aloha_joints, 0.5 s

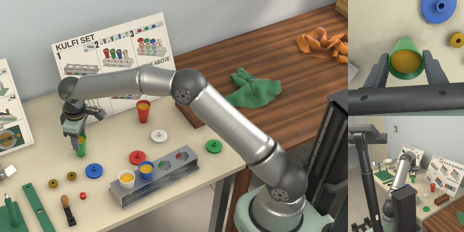R joints 57 50 13 65 -11 67 -4, 462 -504 75, 0 0 -100, 64 77 0, 48. Torso joints 458. Base. Camera 759 550 1299, -37 -59 -72, -87 49 4
[0.995, 0.866, 0.230, 1.128, -0.191, 1.167, -0.069, 0.44, 0.458, 0.000, 0.000, 0.000]

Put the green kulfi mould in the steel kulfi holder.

[1.086, 0.547, 0.279, 1.540, -0.164, 1.076, -0.069, 0.35, 0.456, 0.000, 0.000, 0.000]
